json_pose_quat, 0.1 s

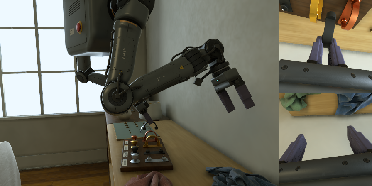R 285 -480 327, 21 -39 -90, 42 86 -28, 94. L 364 109 163, 43 -28 -86, 52 86 -2, 18. Base. Camera -396 -874 448, 57 81 -9, 82 -58 -3
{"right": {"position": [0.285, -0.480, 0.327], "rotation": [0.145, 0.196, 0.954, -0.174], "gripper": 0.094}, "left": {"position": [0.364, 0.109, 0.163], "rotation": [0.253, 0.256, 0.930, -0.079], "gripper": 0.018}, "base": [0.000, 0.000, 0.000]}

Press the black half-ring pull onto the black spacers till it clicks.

{"right": {"rotation": [0.146, 0.196, 0.954, -0.173]}, "left": {"position": [0.333, 0.057, 0.166], "rotation": [0.252, 0.264, 0.927, -0.081], "gripper": 0.000}}
